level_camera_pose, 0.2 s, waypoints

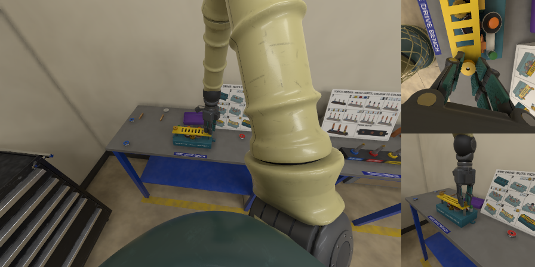R 53 569 604, 0 100 -1, 52 1 86, 25. Base. Head -35 45. Camera 702, 0 71 71, 100 0 0
R513642401500600499552501586025 B500500500 E500500

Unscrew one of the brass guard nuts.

R513642401500600499514501599018 E501500
